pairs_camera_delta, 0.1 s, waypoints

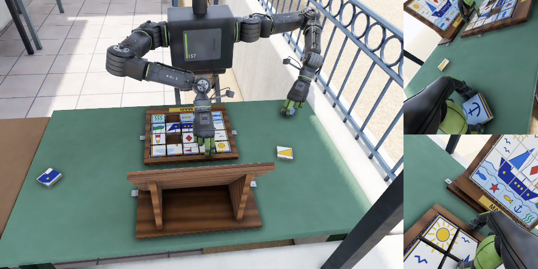R 22 39 1058, -2 71 70, 11 70 -71, 66, tips 15 6 124, 24 87 125, 6 87 125, -10 41 65, -22 39 58. L 391 -115 1260, -3 71 70, 53 -59 61, 51, tips 15 -13 124, 23 -78 125, 7 -78 125, -9 -40 60, -21 -40 55. Base. Camera 793, 3 -72 -70

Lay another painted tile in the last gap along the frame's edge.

R: position x=+0 y=-3 z=-2 rotation rx=+0.1 ry=+0.0 rz=+0.0 grip=+12 thumb thumb_x=+0 thumb_y=-6 thumb_z=+0 index index_x=+0 index_y=+7 index_z=+0 middle middle_x=+0 middle_y=+6 middle_z=+0 ring ring_x=+0 ring_y=+0 ring_z=+0 little little_x=+1 little_y=+0 little_z=+1 | L: position x=-2 y=-4 z=-6 rotation rx=+0.1 ry=-0.6 rz=-0.2 grip=-15 thumb thumb_x=+1 thumb_y=-18 thumb_z=-2 index index_x=+0 index_y=+10 index_z=-1 middle middle_x=-1 middle_y=+10 middle_z=-2 ring ring_x=+0 ring_y=-1 ring_z=-3 little little_x=+0 little_y=-1 little_z=-2 | base forward=+0 left=+0 turn_left=+0.0
